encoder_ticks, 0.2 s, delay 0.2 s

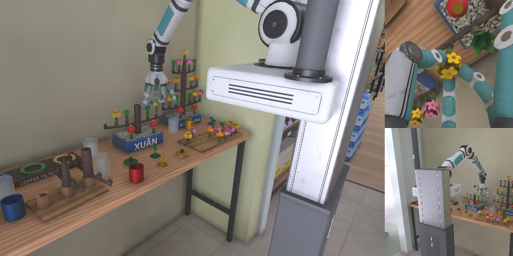R joints 11 54 83 0 43 -3, 664 -113 188, 0 0 -100, 99 -13 0, 22, tips 0 -18 144, 95 -31 143, 11 16 145, -11 16 144, -90 -29 145. Torso joints 848. Base. Camera -183 727 500, 56 -75 -34, -79 -61 5
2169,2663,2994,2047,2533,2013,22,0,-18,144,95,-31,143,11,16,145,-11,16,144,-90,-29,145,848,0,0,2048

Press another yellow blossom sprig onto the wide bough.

2169,2674,2990,2047,2525,2014,7,0,6,128,99,-32,140,-2,-3,130,2,-3,131,-89,-29,145,848,0,0,2048
